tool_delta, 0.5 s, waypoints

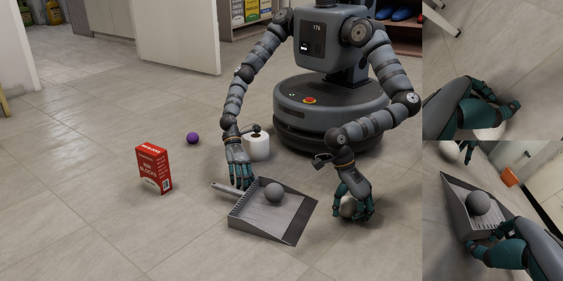R 51 732 1099, -4 96 -28, 27 -25 -93, 33, tips 58 38 118, 21 78 126, 4 95 125, -13 79 122, -28 67 109. L 345 728 916, -12 97 19, -64 -22 73, 34, tips 58 -38 118, 21 -78 125, 4 -95 125, -12 -79 122, -27 -67 109. Camera 762, -4 45 89, 100 8 0

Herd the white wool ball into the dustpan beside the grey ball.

R500500500500500500501t500500501m500500500r499500501l500500500 L512533509500520462499t500500499i500500500m500500500r499502500l499500500
